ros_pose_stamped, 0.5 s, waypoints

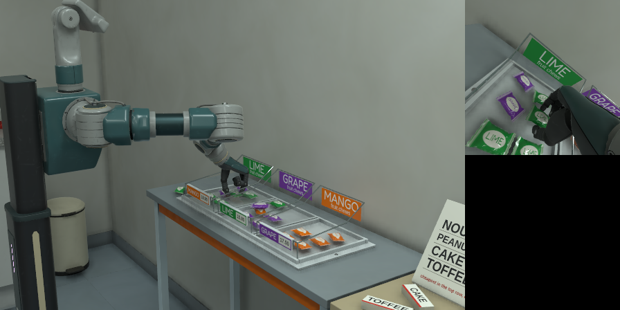R 577 -21 34, 0 0 -100, 100 -6 0, 20, tips 15 22 124, 15 70 125, 7 43 71, -10 40 63, -22 40 57. Base. Camera -481 -1747 713, 50 82 -26, 85 -52 -1
pose: {position: {x: 0.5767, y: -0.0205, z: 0.0345}, orientation: {x: 0.727, y: 0.686, z: 0.000, w: 0.000}}
gripper: {position: 0.0197}
thumb: {thumb_x: 0.0152, thumb_y: 0.0219, thumb_z: 0.1241}
index: {index_x: 0.0149, index_y: 0.0698, index_z: 0.1252}
middle: {middle_x: 0.0066, middle_y: 0.0434, middle_z: 0.0708}
ring: {ring_x: -0.0101, ring_y: 0.0405, ring_z: 0.0630}
little: {little_x: -0.0215, little_y: 0.0398, little_z: 0.0573}
base: {forward: 0.0000, left: 0.0000, turn_left: 0.000}

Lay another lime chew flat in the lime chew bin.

pose: {position: {x: 0.5754, y: -0.0212, z: 0.0181}, orientation: {x: 0.727, y: 0.687, z: -0.001, w: 0.000}}
gripper: {position: 0.0227}
thumb: {thumb_x: 0.0152, thumb_y: 0.0204, thumb_z: 0.1241}
index: {index_x: 0.0148, index_y: 0.0712, index_z: 0.1254}
middle: {middle_x: 0.0065, middle_y: 0.0434, middle_z: 0.0707}
ring: {ring_x: -0.0102, ring_y: 0.0405, ring_z: 0.0627}
little: {little_x: -0.0212, little_y: 0.0398, little_z: 0.0573}
base: {forward: 0.0000, left: -0.0001, turn_left: 0.000}
